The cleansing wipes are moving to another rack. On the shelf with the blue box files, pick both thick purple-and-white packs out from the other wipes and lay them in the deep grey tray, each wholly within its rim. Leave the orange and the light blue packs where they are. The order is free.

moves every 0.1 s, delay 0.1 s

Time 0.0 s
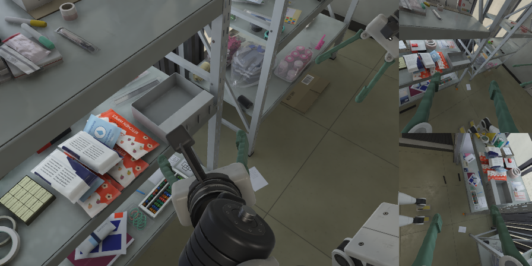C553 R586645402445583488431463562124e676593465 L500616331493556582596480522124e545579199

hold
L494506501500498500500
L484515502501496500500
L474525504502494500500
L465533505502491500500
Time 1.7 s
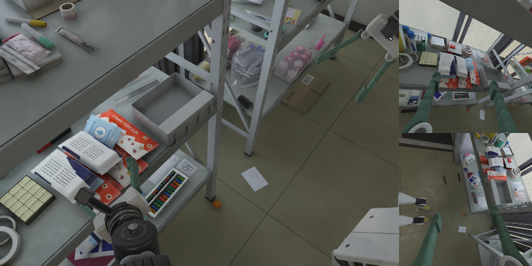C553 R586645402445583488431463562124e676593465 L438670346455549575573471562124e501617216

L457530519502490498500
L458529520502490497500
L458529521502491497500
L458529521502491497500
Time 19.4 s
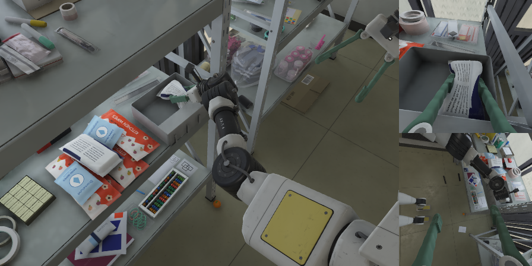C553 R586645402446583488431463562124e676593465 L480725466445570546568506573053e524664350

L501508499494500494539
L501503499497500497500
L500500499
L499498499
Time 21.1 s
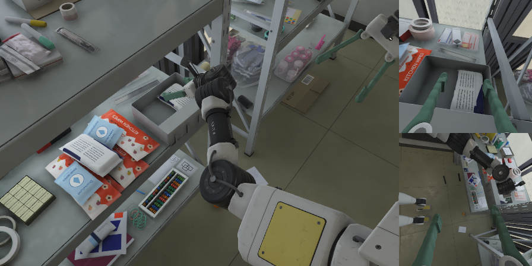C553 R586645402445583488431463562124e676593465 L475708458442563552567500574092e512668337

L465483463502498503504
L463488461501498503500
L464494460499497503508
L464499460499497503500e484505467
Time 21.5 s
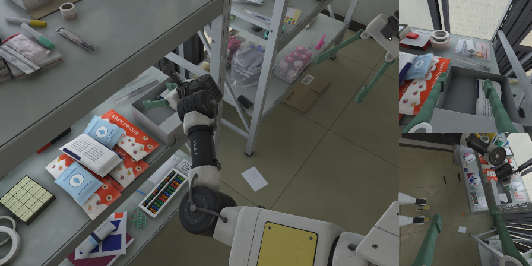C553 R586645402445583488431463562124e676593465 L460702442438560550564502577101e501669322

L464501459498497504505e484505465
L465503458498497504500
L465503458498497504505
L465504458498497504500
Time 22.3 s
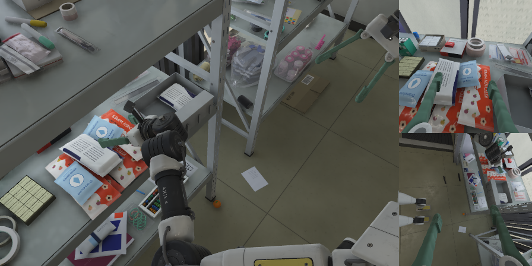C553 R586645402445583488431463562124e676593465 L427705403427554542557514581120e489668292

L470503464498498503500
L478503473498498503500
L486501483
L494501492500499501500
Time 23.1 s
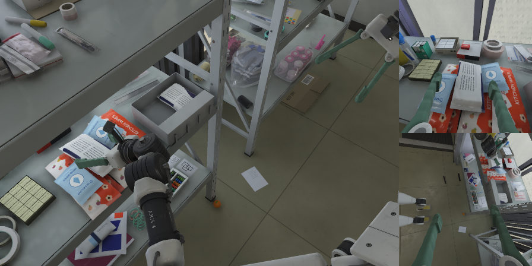C553 R586645402445583488431463562124e676593465 L418706393424552539554517583120e487665282

L493505506500500498500
L486511512500499496496
L479516518499498495500
L476519521499498494494
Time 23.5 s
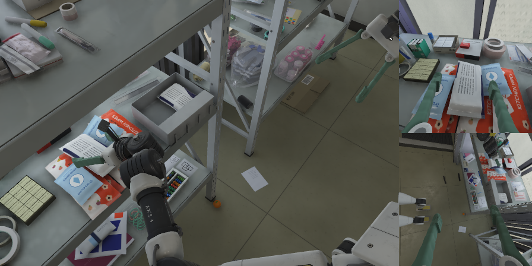C553 R586645402445583488431463562124e676593465 L413711398426556537553515583116e488665290

L478520517499498493500
L483519512498498493500
L489519506496499492500
L493519503495499492500
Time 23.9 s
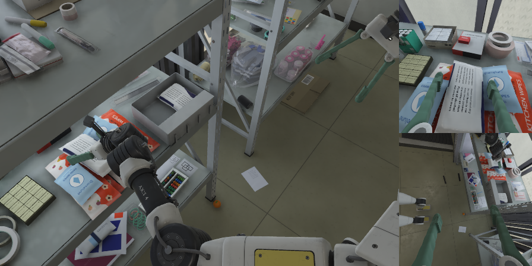C553 R586645402445583488431463562124e676593465 L405719403432565533553512584114e491663306

L495516501496499493500
L497512500497499495500
L498507499
L499506499
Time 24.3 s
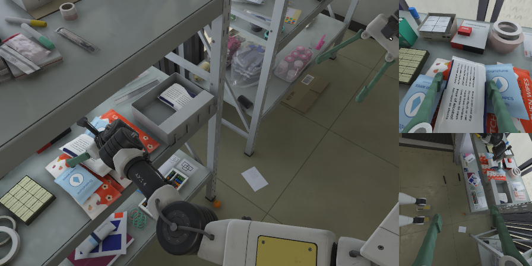C553 R587645402445583488431463562124e676593465 L404723404437571530553512584114e492660313

L499505499499500500500
L499504500499500500460
L499504499499500500460
L499504499499500500460
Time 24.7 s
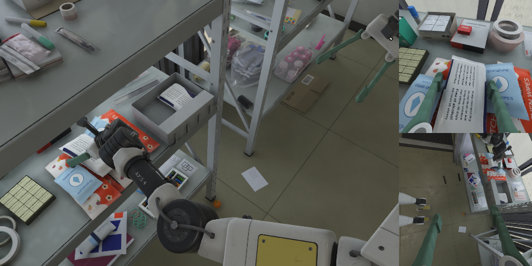C553 R586645402445583488431463562124e676593465 L404724404437572530553512584113e493660314

hold
L499504499500499500460
L498504498500499500490
L498504498499500500490
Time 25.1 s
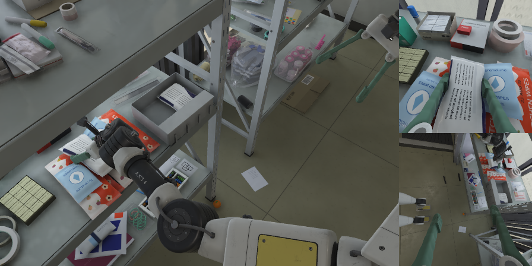C553 R586645402445583488431463562124e676593465 L404724404437572530553511584069e493660314

L499504498499500500490
L499504498499500500490
L498504498499499500490
L499503499500500500490
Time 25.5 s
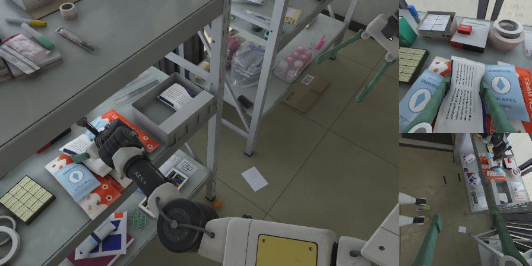C553 R586645402445583488431463562124e676593465 L404724404437572529553512584069e493660315

L499503499500500500490
L499503499500500500490
L500503500500500500490
L499503499500500500490
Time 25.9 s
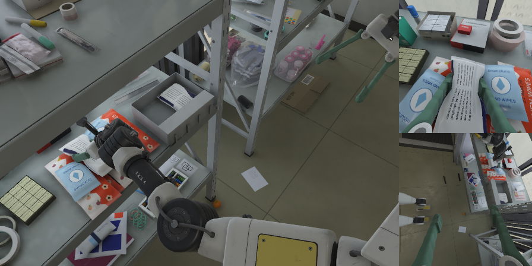C553 R586645402445583488431463562124e676593465 L404724404437572530553512584056e493660314

L499503499500500500493
hold
hold
L499502499500499501500
L499502499501500502500
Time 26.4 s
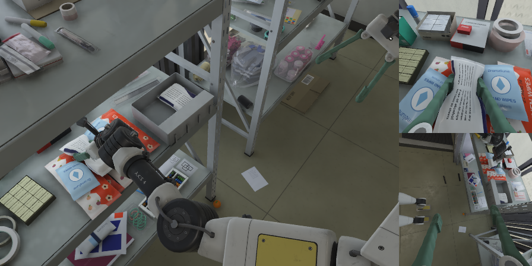C553 R586645402445583488431463562124e676593465 L404724404437572530553512584053e493660314

L499502499501500503500
L499501499502500503500
L499494499503500502500
L499483499505500500500
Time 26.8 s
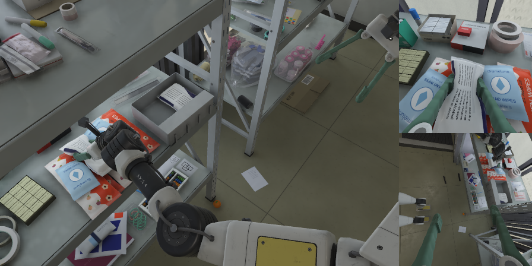C553 R586645402445583488431463562124e676593465 L404723404434568532553511584053e492662310

L499471500507500499500
L499461501507501499500
L501461501506501499500
L501469500505500499500
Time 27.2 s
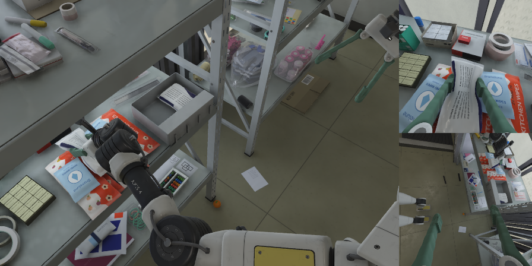C553 R586645402445583488431463562124e676593465 L403711404435566538553504584052e489659304

L501481500503500499500e499499497
hold
hold
hold
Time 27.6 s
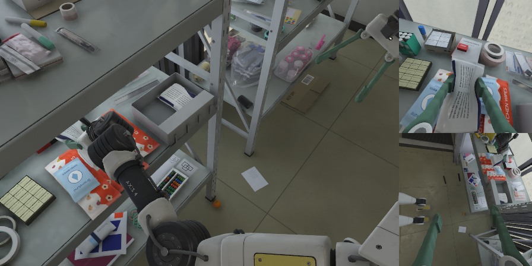C553 R586645402445583488431463562124e676593465 L403704404436566540553500585052e488659303

hold
hold
hold
hold
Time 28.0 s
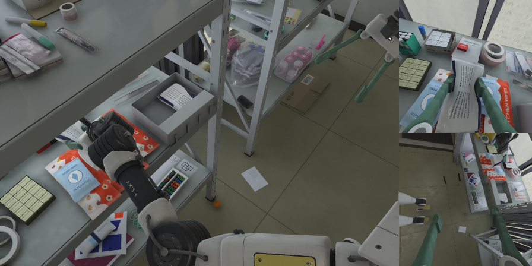C553 R586645402445583488431463562124e676593465 L403704404436566540553500585052e488659303

hold
hold
L502498501
L511494508502503500500
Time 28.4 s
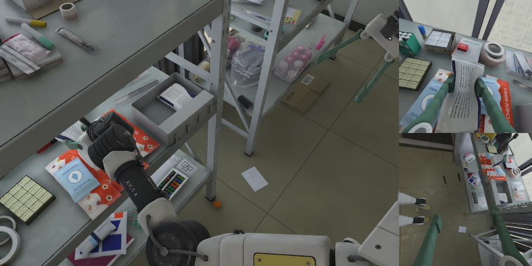C553 R586645402445583488431463562124e676593465 L403704404436566540553500585052e488659303

L523490517504506500500
L533487525505508500500
L540485530506509500500
L543485534507509501500
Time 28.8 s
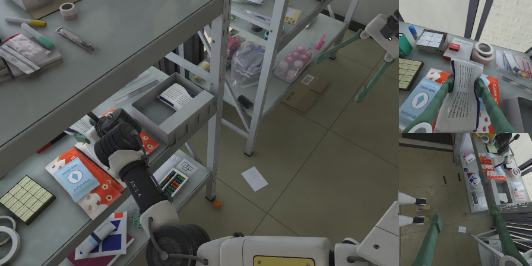C553 R586645402446583488431463562124e676593465 L414700412440563550561495579052e489662301

L542487536507509501500
L540491539505507500500
L538492541503505500500
L537495543502504500500
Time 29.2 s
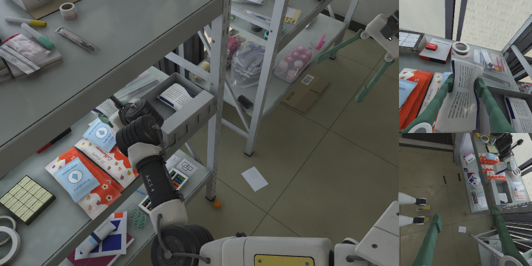C553 R586645402446583488431463562124e676593465 L432696428446557561569489571052e492664307

L536498543502502500500
L535498543502501500500
L532500540501501500500
L523509529
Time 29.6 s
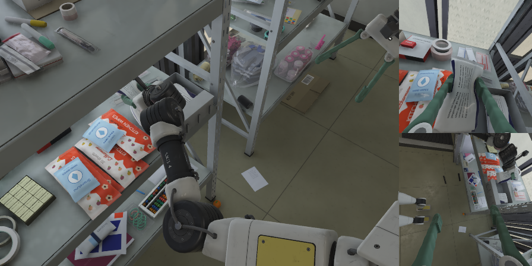C553 R586645402446583488431463562124e676593465 L447695447448556564572488569052e498664321

L514520517501501500500
L506528507501501500500
L503530500500501500500
L505526494498500499500e505513497
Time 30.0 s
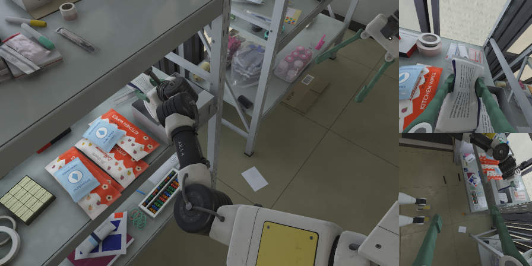C553 R586645403445583488431463562124e676593465 L452704454448556565572488568052e501667324

L510521491497500497500
L513516489496500495500
L514515487495500494500
L511516489492500491500
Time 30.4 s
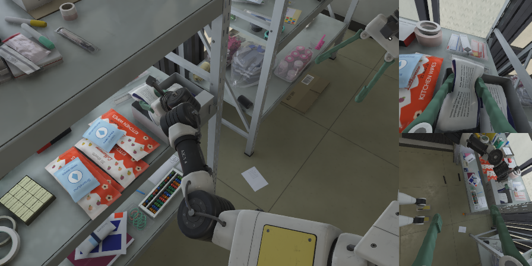C553 R586645403445583488431463562124e676593465 L457714450451561562572487568052e503671322

L508520492490500489500
L505520497489500489500
L503522498489500489500
L501517500492500491500
